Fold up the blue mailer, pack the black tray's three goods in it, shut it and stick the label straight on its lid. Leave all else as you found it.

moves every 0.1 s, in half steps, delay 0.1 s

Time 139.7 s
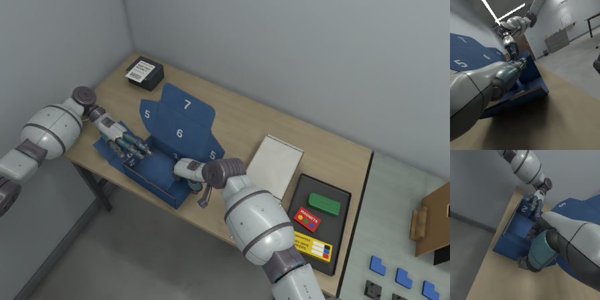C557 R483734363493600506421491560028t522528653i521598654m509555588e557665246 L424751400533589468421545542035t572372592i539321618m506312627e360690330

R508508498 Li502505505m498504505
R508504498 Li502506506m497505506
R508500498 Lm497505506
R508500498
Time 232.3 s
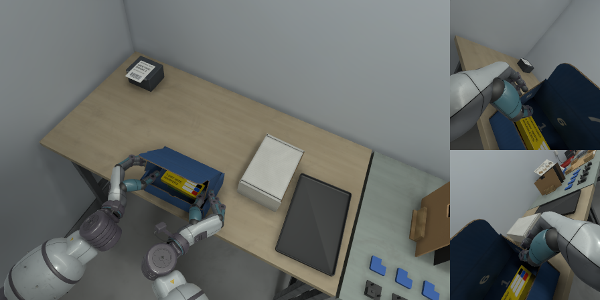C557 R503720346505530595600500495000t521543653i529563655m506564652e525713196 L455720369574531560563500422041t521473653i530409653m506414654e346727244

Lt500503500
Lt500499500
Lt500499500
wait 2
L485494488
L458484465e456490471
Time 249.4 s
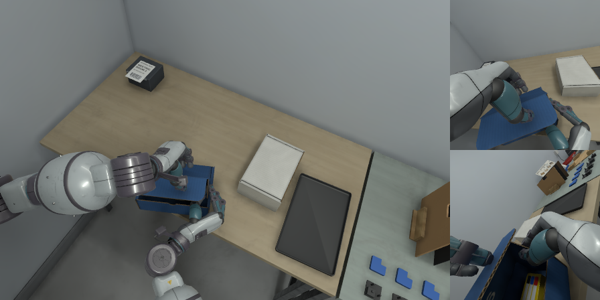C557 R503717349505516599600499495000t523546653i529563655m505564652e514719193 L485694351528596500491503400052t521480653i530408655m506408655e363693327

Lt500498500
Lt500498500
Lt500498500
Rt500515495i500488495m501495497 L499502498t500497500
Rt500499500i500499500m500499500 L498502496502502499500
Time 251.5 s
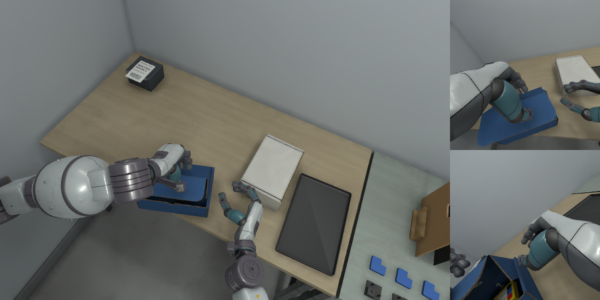C557 R521716349444529578579489561031t521532653i530583655m505583654e547695178 L484695350528596502490505401048t521477653i530408655m506408655e362694326

R521494550495466494500
R512500550495470494500 Lt501500501
R508496552495472494500
R509496554494472492500
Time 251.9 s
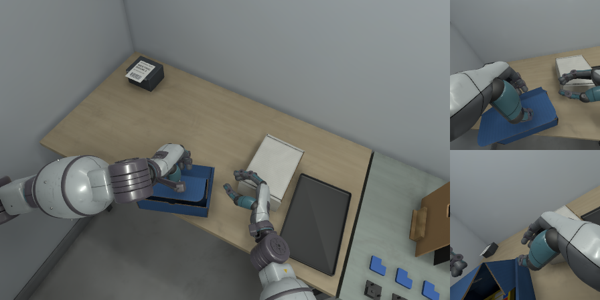C557 R523715358429533562562488578031t521532653i530583655m505583654e561680192 L484695350528596502490505401049t521477653i530408655m506408655e362694326

R508496556494470492500
R507498557495468494500e527430601 Lt501499500
R503498559495468494500e512442604
R500498570494462492500e499444622
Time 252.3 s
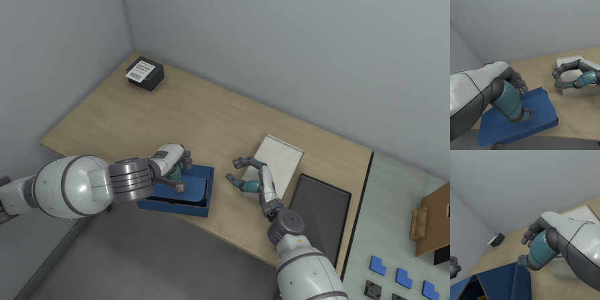C557 R523715368419538544543489589031t521532653i530583655m505583654e569665211 L484695350528596502490505401048t521477653i530408655m506408655e362694326

R500494588492456488500e481444653
R491500592492450488500e457452670
R477510583492450488500e435468668
R463514568492450488500e415480660
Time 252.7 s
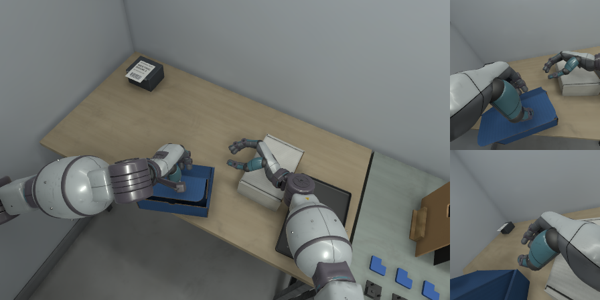C557 R521716383412544515512491599031t521532653i530583655m505583654e565656239 L484695350528596503490506401048t522476653i530408655m506408655e362694326

R447522550492454488500e404492643
R435526535492458488500
R426534526495462489500
R422534519495464491500
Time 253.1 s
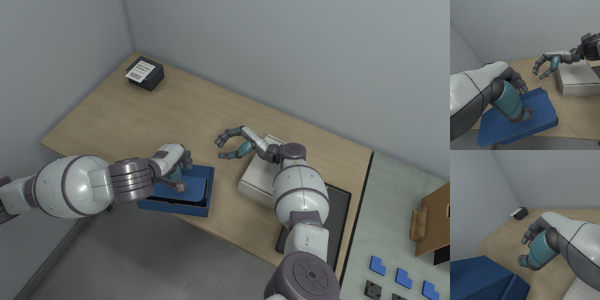C557 R511721391415550485481497598031t521532653i530583655m505583654e547654269 L484695350528596502490505401048t522476653i530408655m506408655e362694326

R420536511495470494500
R427532501495480496500 Lt499501500
R434530493
R442526487
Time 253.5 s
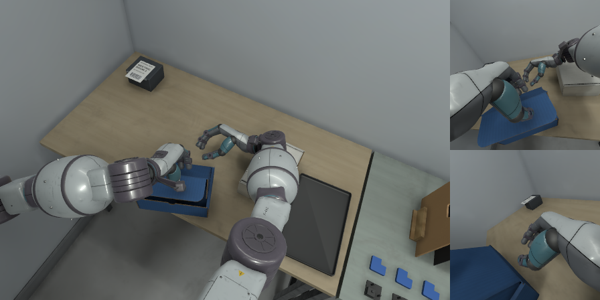C557 R495727392421553469463501593031t521532653i530583655m505583654e525656286 L484695350528596502490505401048t522476653i530408655m506408655e362694326

R448522486
R463516490
hold
hold
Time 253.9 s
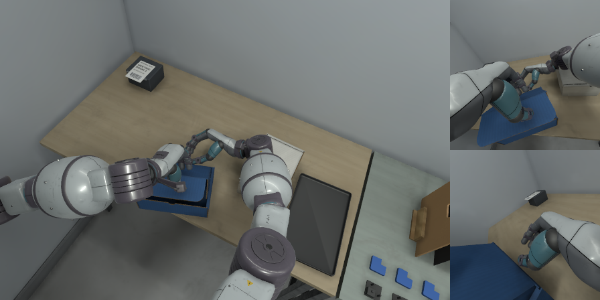C557 R486731390421553468463501593031t521532653i530583655m505583654e529658282 L485695350528596502490505401048t521476653i530408655m506408655e362694326

hold
hold
R500500500
hold
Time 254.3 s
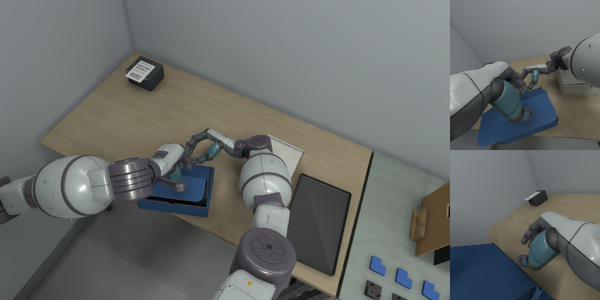C557 R486731390421553469463500593031t521532653i530583655m505583654e530658282 L484695350528596502490505401048t521476653i530408655m506408655e362694326

R496502500
R492504497500502500500 L500502500
R489504497 L499512498511502499500
R491504496500504500500 L496522497523504497500e468502494
R492502497 L496534500528504497500e461504490
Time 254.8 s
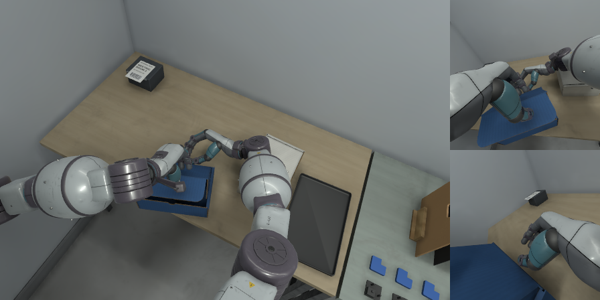C557 R485731390421553469464501593031t521532653i530583655m505583654e531659281 L484695350528596504489507401049t521477653i530408655m506408655e361694326

L496536505523502497500e467508488
L501538511514500497500t499498500e478508487
L501538520
L503538523t499495500
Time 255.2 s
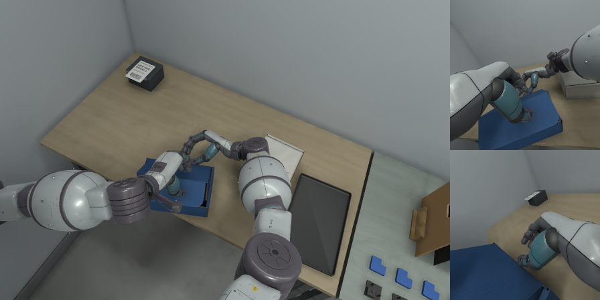C557 R484731389421553470465500594030t521533653i530583655m505583654e532659279 L484702351530594518488522403051t522480653i530408655m506408655e355695324

L502538521
Rt501499501 L500538509511500499500t499493500
L498536496521500498500
Rt501498501 L498526492521500498500t499493500
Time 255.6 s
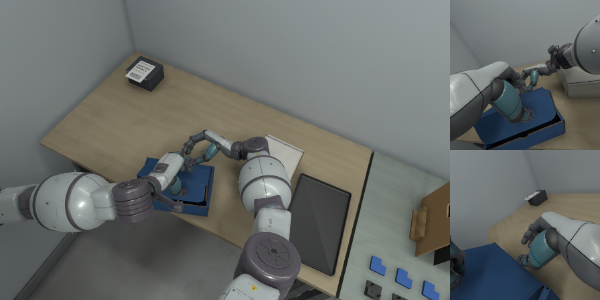C557 R484731389421553470465501594029t521534653i530583655m505583654e532659280 L484708354530593520488524404051t521479654i530408655m506408655e353696322

Lt499493499
Rt501497500 L500504504
hold
Rt501496500
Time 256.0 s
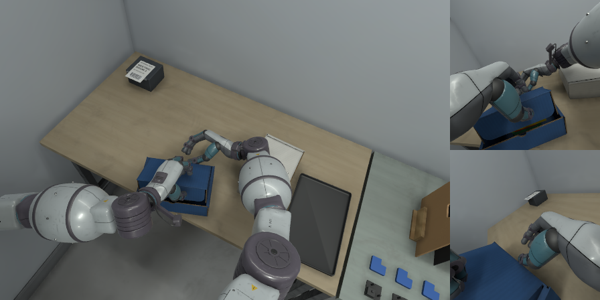C557 R484731389421553470465500594028t521535653i530583655m505583654e532659280 L484711352531591528488533406048t522477654i530408655m506408655e351698320

Rt501495501
hold
Rt501494501 L498512501510498497500e494502496
L498528492525498496500e486510485
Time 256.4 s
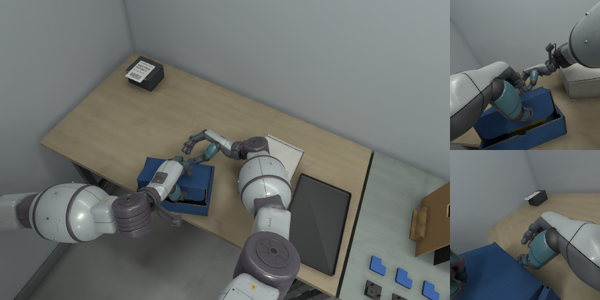C557 R484731389421553470465500594029t521534653i530583655m505583654e532659280 L484711352531591528488533406048t522476653i530408655m506408655e351698320

L496534479524500499500
L496526475505502504500
Rt501495500 L497512481482504509500
L499506489468506516500t499498499m500503499
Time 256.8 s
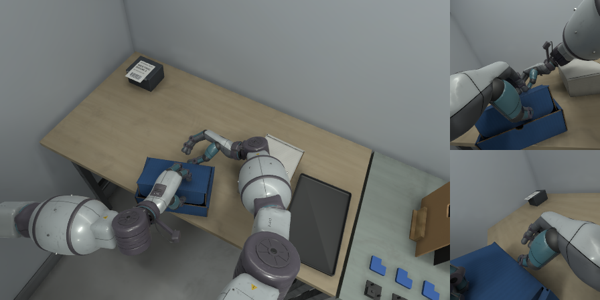C557 R484731389421553470465501594031t521532653i530583655m505583654e532659280 L484716349531588535487541410048t521474653i530408655m506403655e350700317

L499504498459508521500t499498499m500506499e524480530
L501504502456510524500m500507499
Rt500501500 L502504504460512527500t499500500m499508499
Rt500503500 L501508502466516531500t500501501
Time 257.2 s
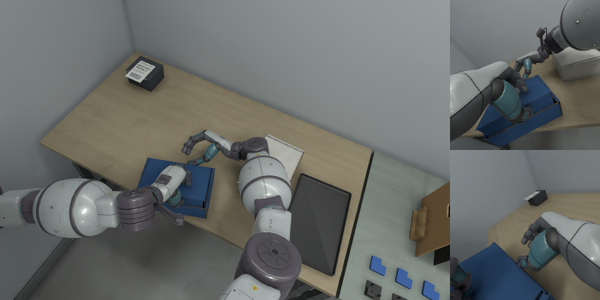C557 R484732389420553470465500594034t522529653i530583655m505583654e532659279 L483717347518598509478513403047t520474652i530408655m506405655e354697322

Rt499504500 L502514504469520532500m500507499
L502522504470522533500e540470534
L502526504474518529500t501501500
L500528504483512520500t501502500m500499500
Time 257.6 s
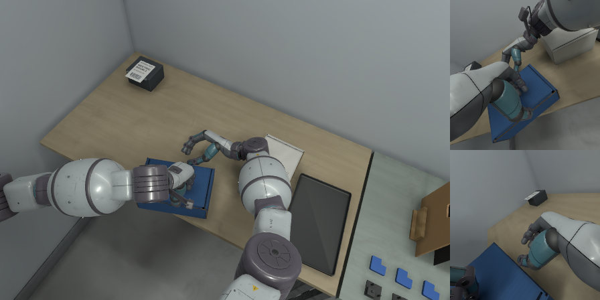C557 R484732389421553470465500594030t521532653i530583655m505583654e532659279 L482720347496599488465487407045t520475653i530407655m506411654e362692328

L499526503489506510500m500497501
L498516501m500496501
hold
L498516496m500499500
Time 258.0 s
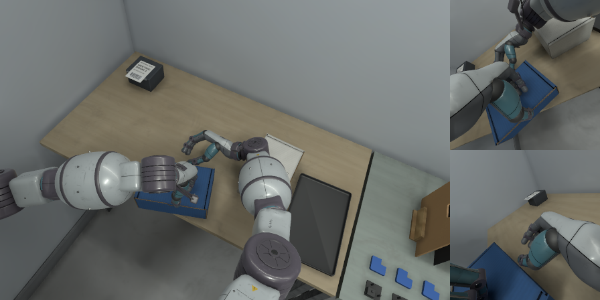C557 R484731389420553470465500594030t521533653i530583655m505583654e532659279 L482722347490598483462480410047t521476653i530409654m506408655e365690330

Li500498501
hold
hold
Rt500502500i500498500m500499500 L493492495499500503500i500497501
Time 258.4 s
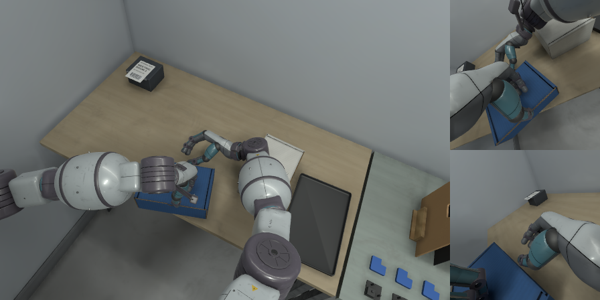C557 R484732389420553470465500594030t521533653i530583655m505583654e532659279 L482722347490598483462481410047t521476653i530409654m506408655e365690330

Rm501500500 L487470493503500501500
Rt501511497i500493498m501497499 L474462489519500493500i500498500
Rt500502500i500498500m500498500 L460466480535500485500i500501500
R499500498t500506499i500496499 L446484469544500480500e410502483
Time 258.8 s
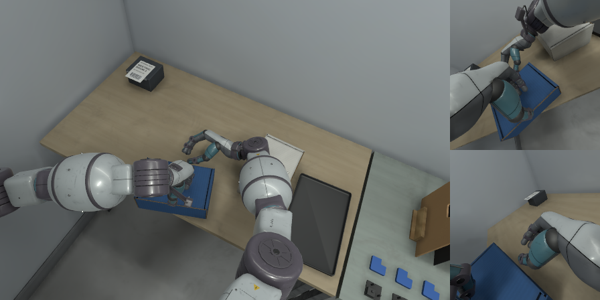C557 R484731390420553470465500594021t522539652i530579654m506581654e533659279 L479717346493599491461490408049t521476653i530406655m506408655e362690330

Rt499496501i500503501m500501501 L443492468547500478500e407504476
Rt500501500i500499500m500499500 L449504474549500477500e409508468
Rt500496501i500502501 L456522480547500478500e416514458
Rm500499500 L464538487547500478500e423516454
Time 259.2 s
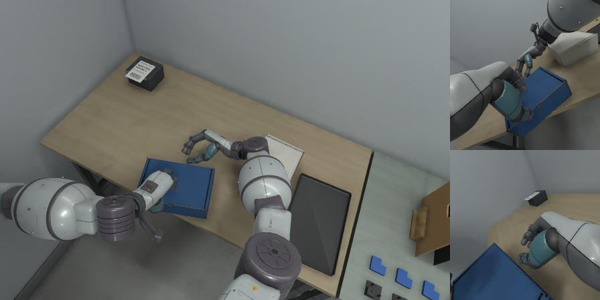C557 R484731389421553470465500594022t521538653i530579654m506581654e532658279 L469716342508597524463525411048t521476653i530408655m506408655e344691326

L470544493547500478500e431516452
Rt500499500 L479550502544500480500e449516457
R500502500 L488552515537500484500e465514466
R512502505500504500500 L495536534521502489500
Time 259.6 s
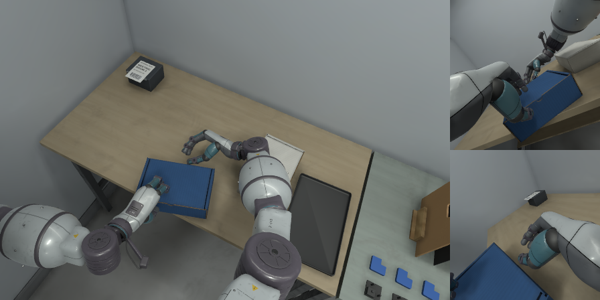C557 R484731389421553470465500594024t521536653i530580655m506580654e532659279 L464724343520583551468555423048t521476653i530408655m506408655e331694317

R525502510500510500500 L499516546509502495500
R530502511500514500500 L499502547
R530502511500514500500 L499502541t500499500
R530502510500514500500 L495502539
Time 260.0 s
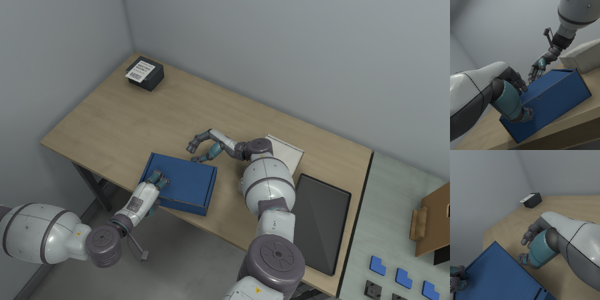C557 R488731392419553476472500596024t521536653i530580655m506580654e534658278 L464727352524579557470561427049t521477653i530408655m506408655e328693316

R529502512500514500500 L496500540e495484516
R526502511500514500500 L498502539e497484517
R529496512501512497500 L499496538
R538454517509496487500 L497472521
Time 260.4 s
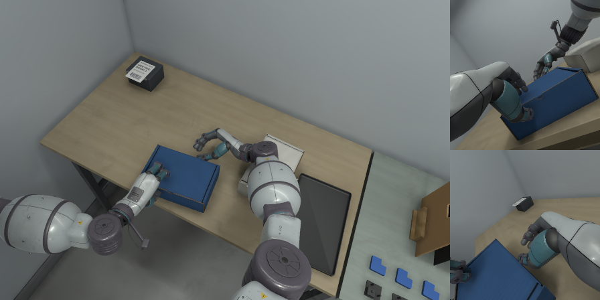C557 R494732394417553484481501598024t521536653i530580655m506580654e537659276 L463727359523579557470561427049t521477653i530408655m506408655e327690319

R545414522519480475500 L497440504t500498500
R538402512523470466500 L498416496e497476521
R523430493522468464500 L499416503t500499500e502472526
R508456480522468464500 L502444504t500501500
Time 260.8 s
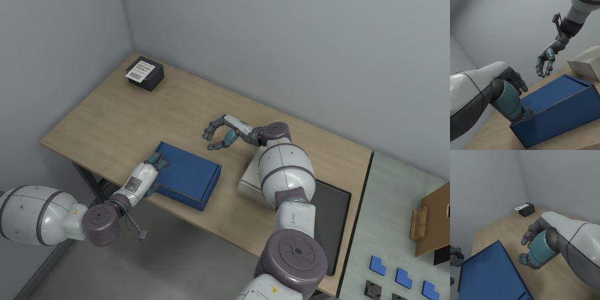C557 R502717397430569481468493594024t521536653i530580655m506580654e541648278 L463714361524579557470562427047t521476653i530408655m506408655e326687322

R503464480525468465500 Lt500501500
R496472475522466464500
R494476471522466464500
R491472469523468466500
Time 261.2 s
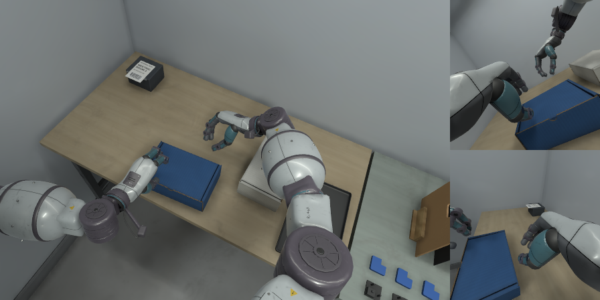C557 R504712392454587481445489583024t521536653i530580655m506580654e547637276 L463710361523579556470561427048t521476653i530408655m506408655e327685324

R493476465523468466500
R493478463523468466500 L500500500
R493478465522468464500
R493480463522468464500
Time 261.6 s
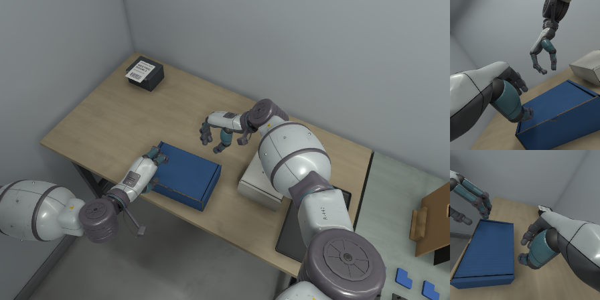C557 R504707386481598489426492567024t521536653i530580655m506580654e554626271 L463709362524579557470561427048t521476653i530408655m506408655e327685324

R492480466519470468500
R495488478512480480500
Re504480498
hold
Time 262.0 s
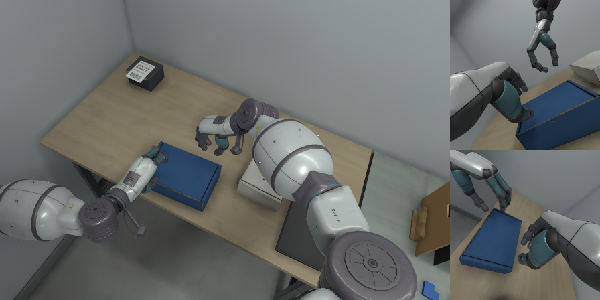C557 R503704381500600500415500552024t521536653i530580655m506580654e559616267 L463709362524579557470561427048t521476653i530408655m506408655e327685324

R501498502
hold
R499498498500500500500
hold
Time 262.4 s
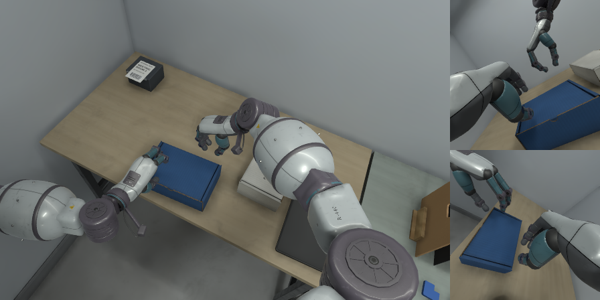C557 R504704381500600499415500552024t521536653i530580655m506580654e559615268 L463709362524579557470561427048t521476653i530408655m506408655e327685324

L501500506502500499500
L505496522504498495500
L506492546509496491500
L507486571512496485500
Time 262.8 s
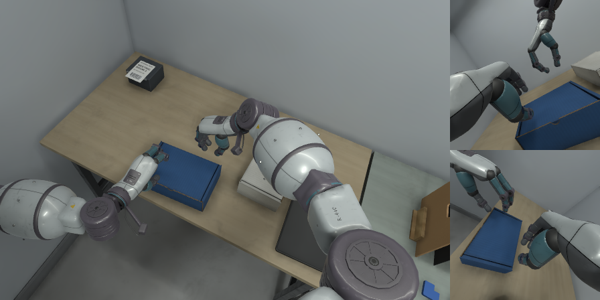C557 R504704381500600500415500552024t521536653i530580655m506580654e559615268 L464709365525577558472563428048t521476653i530408655m506408655e327685324

L505482594518496482500
L502476614521496480500
L496476630525498478500
L489474641528500479500
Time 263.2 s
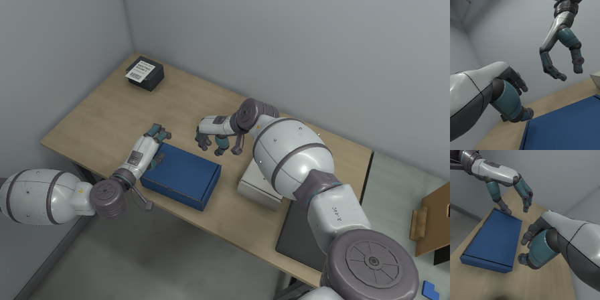C557 R504704381500600500415500552024t521536653i530580655m506580654e559615268 L465704385531566568482575436048t521476653i530408655m506408655e327685324

L478480646529504483500e498500496
L466484650527506486500e497502495
L453496650523508493500e497504495
L442508646519508497500e499502498
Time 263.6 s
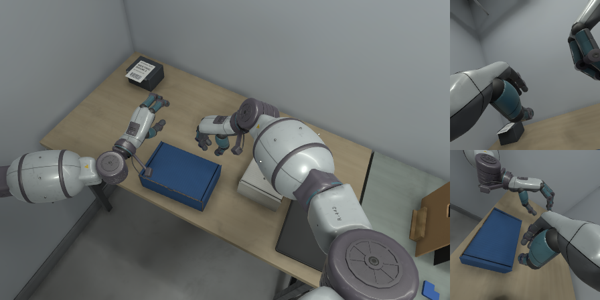C557 R504704381500600500415500552024t521536653i530580655m506580654e559615268 L461699415540549578489586451048t521476653i530408655m506408655e327684324

L430524639513508503500e499502498
L419534631508508507500e499500498
L409548621501506511500e497500499
L402558608495504512500e497500499
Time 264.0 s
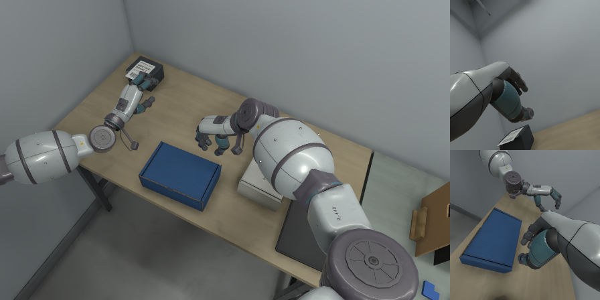C557 R504704381500600500415500552024t521536653i530580655m506580654e559615268 L447704442543544579484590459048t521476653i530408655m506408655e327684324

L402564595488502513500e497500499
L404564580487500514500e497500499
L411560563486498512500e499500498
R500502500 L421554547487496509500e498502496
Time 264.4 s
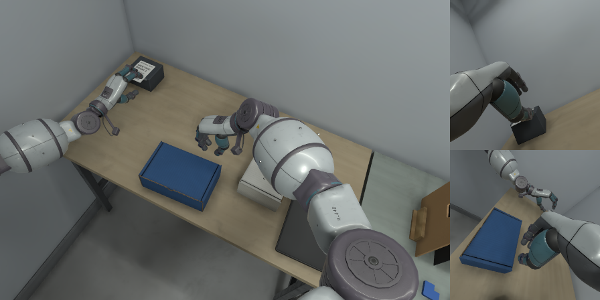C557 R504704381500600500415500552024t521536653i530580655m506580654e559615268 L428717460540553575476585453048t521476653i530408655m506408655e326684324

L439540534488496508500e499502498
L457530522492496506500e499502498
L479516511e500502500
Le502502499
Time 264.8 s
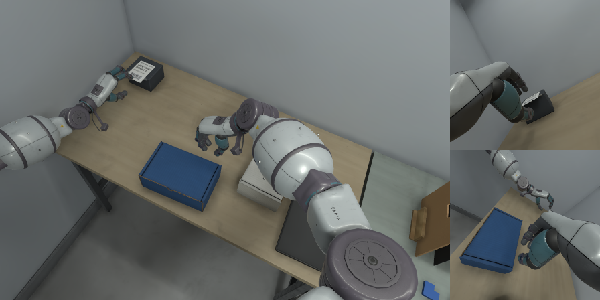C557 R503704381500600499415500552024t521536653i530580655m506580654e559615268 L416725466536560572473580446048t521476653i530408655m506408655e326684324

hold
hold
hold
L510514529498502501500t500498500i500504500m500502500
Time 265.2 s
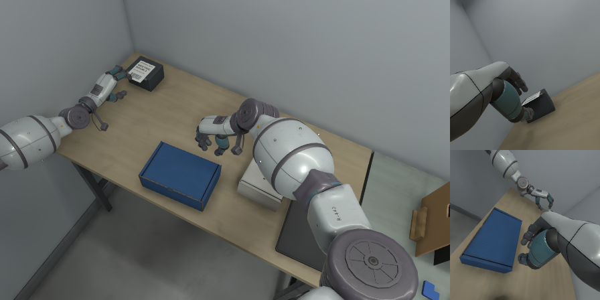C557 R504704381500600500415500552024t521536653i530580655m506580654e559615268 L416725466535560572473580446048t521476653i530408655m506408655e326684324

L521524554t500494500i500507500m500506500
L526520561i500507500
L524514546t500495500i500506500m500506500
L519508537t500495500m500504500
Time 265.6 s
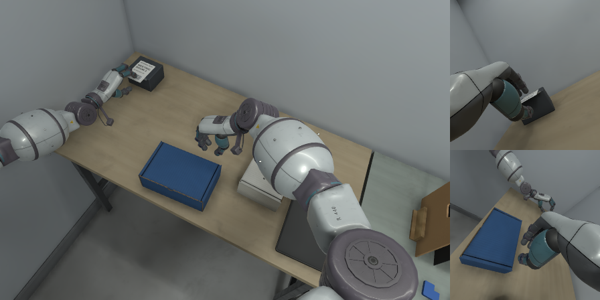C557 R504704381500600499415500552024t521536653i530580655m506580654e559615268 L420729475536560571473580446037t522471653i530415655m506413655e335680331

L516500532t500497499i500504499m500502499
L511498521t501490498i500507498m500504499
Lt500499500i500499500m500501500
hold
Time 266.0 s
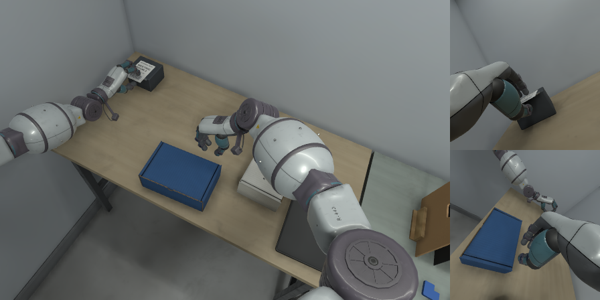C557 R503704381500600500415500552024t521536653i530580655m506580654e559615268 L423729481536560571473580446025t522465652i530421654m506418654e343677337

Li500496501
Lm500499500
Lt500497500i500505500m500503500
Lt500494500i500506500m500505500
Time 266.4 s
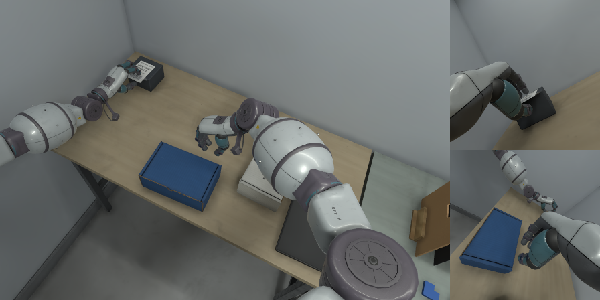C557 R503704381500600500415500552024t521536653i530580655m506580654e559615268 L423729481536560571473580446030t522467653i530417655m506417654e343677337

Li500506500
Lt500495500i500506500m500505500
Lt500496500i500506500m500505500
Lt500496500i500506500m500505500
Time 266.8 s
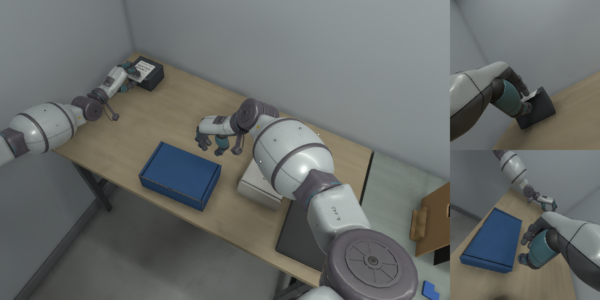C557 R504704381500600500415500552024t521536653i530580655m506580654e559615268 L423729481536561571473580446017t522461653i530425655m506423655e343677337

Lt499496500i500507500m500505500
Lt499495500i500507500m500505500
Lt500495500i500507500m500505500
Lt500494500i500501499m500505500
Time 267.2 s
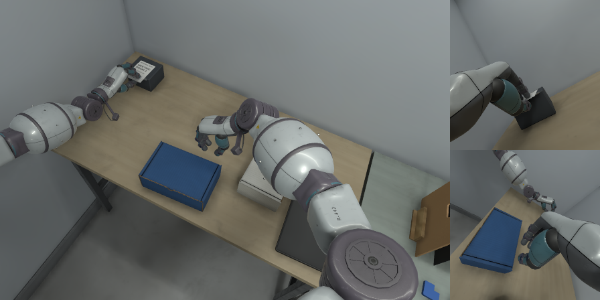C557 R504704381500600500415500552024t521536653i530580655m506580654e559615268 L423729481536560571473580446007t521457654i530431656m506429655e343677337

Lt500497499i500505498m500501499
Lt500493497i500508497m500502498
Lt501493497
hold
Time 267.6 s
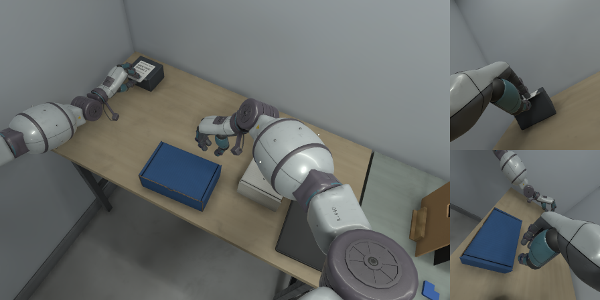C557 R504704381500600500415500552024t521536653i530580655m506580654e559615268 L423729481536560571473580446004t521456653i530433655m506430654e343677337

hold
L500506500
Lt500493498i499508497
Lt500492498m500502499
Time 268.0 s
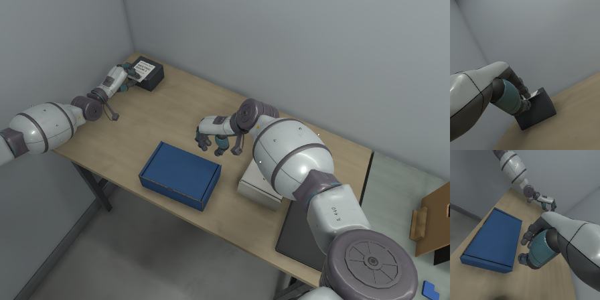C557 R503704381500600500415500552024t521536653i530580655m506580654e559615268 L423728481536560571473580446003t522455653i530433655m506431654e343677337

Lt501491498i499509497m500503499
Lt501490497
Lt501489497i500510497
Li500511496m500504499
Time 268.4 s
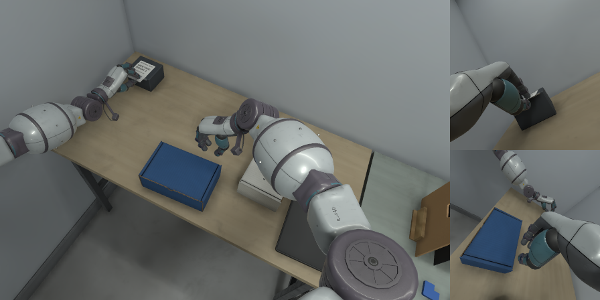C557 R503704381500600500415500552024t521536653i530580655m506580654e559615268 L423728481536560571473580447002t521454653i530433656m506431654e343677337

hold
hold
L499502498
L495490491
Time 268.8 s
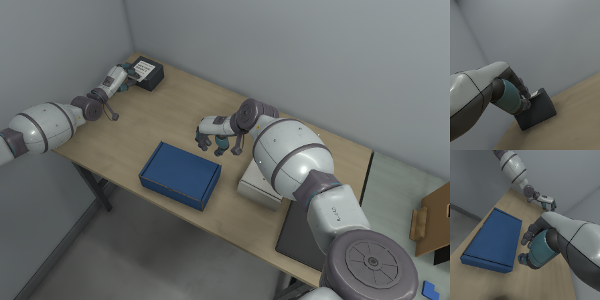C557 R504704381500600500415500552024t521536653i530580655m506580654e559615268 L423728481536560572473580447001t521453653i531433655m505431654e343677337

L490476480
L484462468i499512495m501503498
L481446458
L482436455
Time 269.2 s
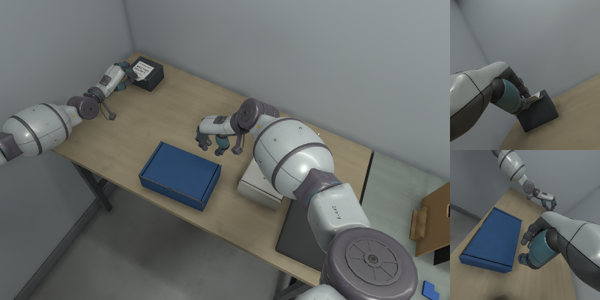C557 R504705381500600499415500552024t521536653i530580655m506580654e559615268 L420723477535561571473579446000t521451652i530436654m506433654e337679333

L497440450502500499500i499507498
L517454446504498498500
L541462443504498498500
L558466437505498497500
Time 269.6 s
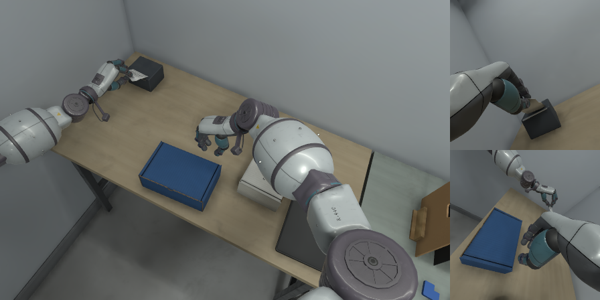C557 R503704381500600500415500552024t521536653i530580655m506580654e559615268 L421712467536559572474580447000t521452653i530437654m506433653e327684325

L569470429505496497500e487494497
L581476421505496497500e500504496
L581472425505496497500e510510497
L581478421505496497500e516520492
